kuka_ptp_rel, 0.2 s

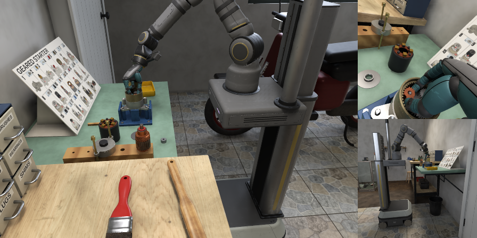R joints 44 31 33 111 43 33 -73, 490 11 936, -15 30 -94, 90 45 0, 5, tips 13 27 104, 13 52 105, 6 37 55. Torso joints 578. Base. Camera 406 919 1379, -8 -84 -53, -100 10 0

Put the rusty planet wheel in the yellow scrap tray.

PTP_REL {A1 -0.03, A2 -1.07, A3 -0.05, A4 -0.07, A5 -0.19, A6 0.87, A7 0.88}
GRIP(0.0)
